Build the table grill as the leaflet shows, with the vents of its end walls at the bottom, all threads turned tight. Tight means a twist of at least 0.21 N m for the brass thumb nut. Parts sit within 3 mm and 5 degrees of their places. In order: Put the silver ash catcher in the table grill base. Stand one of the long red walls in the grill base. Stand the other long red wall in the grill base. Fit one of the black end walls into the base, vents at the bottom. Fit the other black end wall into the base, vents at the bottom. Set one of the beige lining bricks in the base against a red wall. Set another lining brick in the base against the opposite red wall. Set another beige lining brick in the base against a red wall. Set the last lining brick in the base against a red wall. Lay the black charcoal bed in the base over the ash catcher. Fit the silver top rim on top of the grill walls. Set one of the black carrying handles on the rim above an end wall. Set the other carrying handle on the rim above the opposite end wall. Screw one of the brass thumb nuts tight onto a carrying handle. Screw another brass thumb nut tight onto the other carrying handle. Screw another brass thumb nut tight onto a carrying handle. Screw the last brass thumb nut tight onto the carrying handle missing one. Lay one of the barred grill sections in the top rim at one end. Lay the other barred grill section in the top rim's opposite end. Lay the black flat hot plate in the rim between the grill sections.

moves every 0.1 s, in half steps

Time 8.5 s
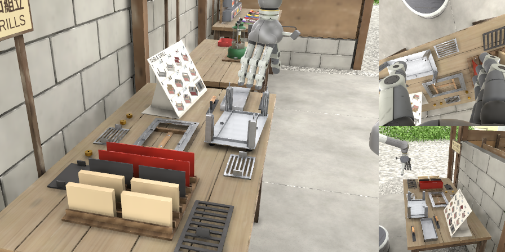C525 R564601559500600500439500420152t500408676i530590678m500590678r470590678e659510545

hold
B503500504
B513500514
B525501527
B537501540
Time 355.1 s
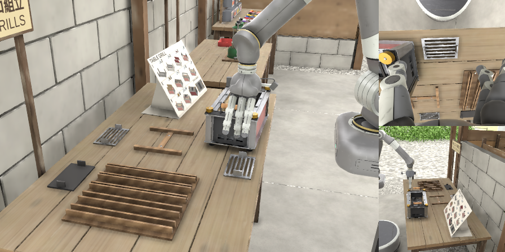C525 R549645559499600497470497405152t500407676i530625657m500591678r470624657e615510523

R498604498500482500500
R500606500
R502584502500500502500
R502550502
R502520500
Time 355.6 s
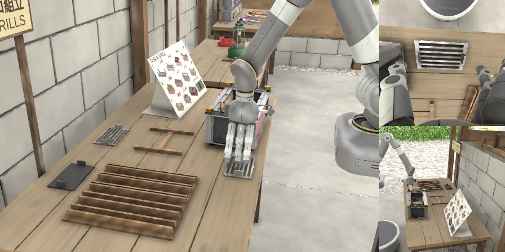C525 R549667559500600497475497403152t500407676i530625657m500591678r470624657e596517525

hold
hold
R500516500e483508496
R500534500e470518500
R498544500e465522509
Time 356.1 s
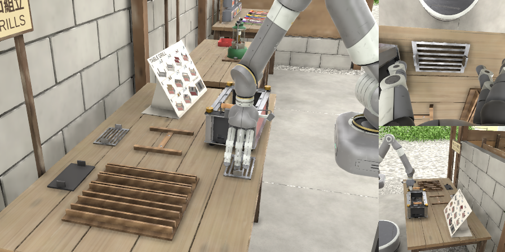C525 R549672558499600497475497403152t500407676i530625657m500591678r470624657e592520525

R500544502500502500500e468522514
R502536502
R500526500
R500512498
hold
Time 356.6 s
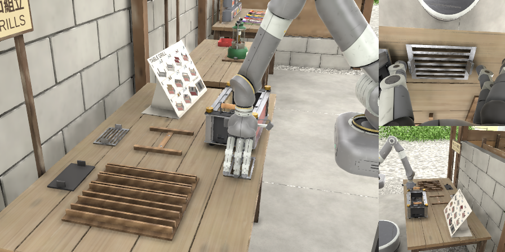C525 R549679559499600497474497404152t500407676i530625657m500591678r470624657e586524528

hold
Rt500504500m500495501
Rt500512500m500487501
Rm500488500
Rt500509499m500492499
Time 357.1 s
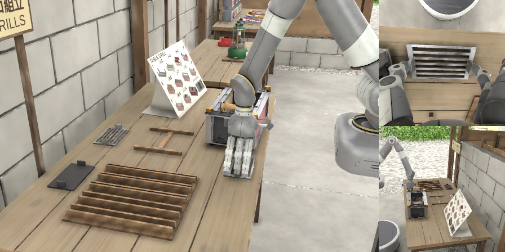C525 R549679559499600497474497404140t500416676i530625657m500580678r470624657e586524528

R500500500t500504502i500498502m500491503r500498502
Rt500516506i500493506m500470506r500493506
Rt500529507i500493506m500450504r500493506
Rt500531506i500492506m500450503r500492506
Rt500535504i500492506m500449500r500492506
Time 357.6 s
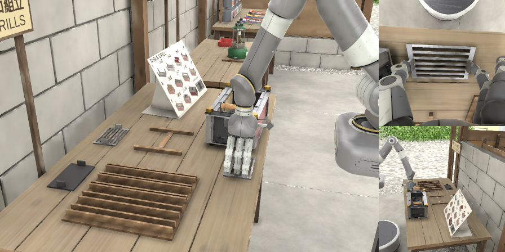C525 R549679559499600497474497404137t500417678i530616664m500577680r470616664e586524528

Rt500535503i500492506r500492506
Ri500492505r500492505
Ri500492505m500448500r500492505
Rt500533504i500492505r500492505
R500498500i500492505r500492505
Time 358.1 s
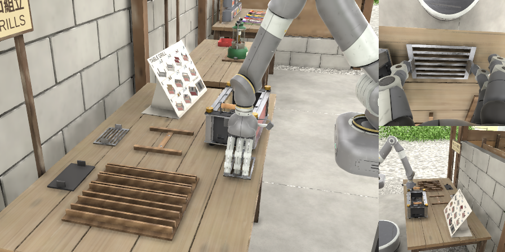C525 R549679559499600497474497404137t500418677i530604672m500578680r470604672e586524528

R500478500500504500500
R500450500502510500500
R500416500502522500500
R500390500500534498500
R500380500499544496500
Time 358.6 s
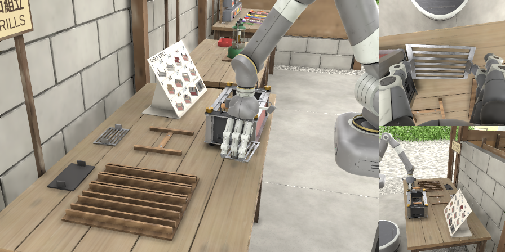C525 R549659559499600498455497411136t500417677i530599675m500577680r470599675e599516522

R500380500499550496500
R499384504499554496500
R498392512499554496500
R499408536499552496500
R498426563498552496500e506498503
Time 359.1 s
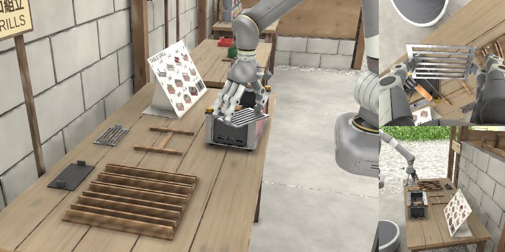C525 R550631564500600497417499444137t500417677i530599675m500578680r470599675e619508522

R499446583498554496500
R498466593498552496500
R499474601499552496500
R499476603500552498500
R500480609498552498500
